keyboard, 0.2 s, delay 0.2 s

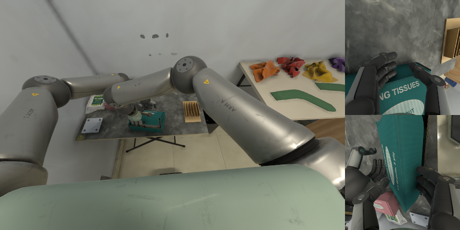R -196 611 387, 4 93 37, -11 37 -92, 60, tips 0 -39 145, 23 38 146, 0 38 147, -23 38 147. L -145 677 507, 42 90 8, 90 -41 -17, 26, tips 0 23 144, 23 -21 146, 0 -21 146, -23 -21 146. Camera 748, 0 84 54, 100 0 0

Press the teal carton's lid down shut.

R> f3 w2 i1 x1 index 0 -1 0 L> x1
